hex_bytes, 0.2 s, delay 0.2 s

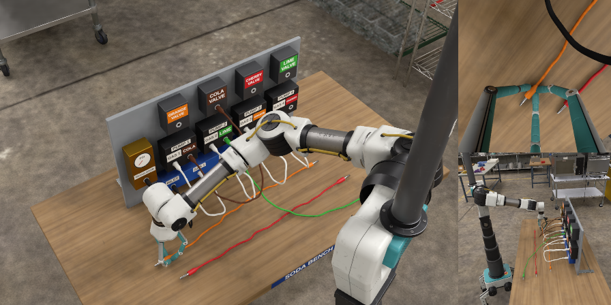R -202 1481 947, 0 100 0, 70 0 -72, 9, tips 0 -15 198, 5 6 198, -7 6 197. Base. Camera 1492, -1 73 69, 100 1 0

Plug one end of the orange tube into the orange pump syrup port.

7F182A745800800800E898008008008177E78017ED7FE80A800800800
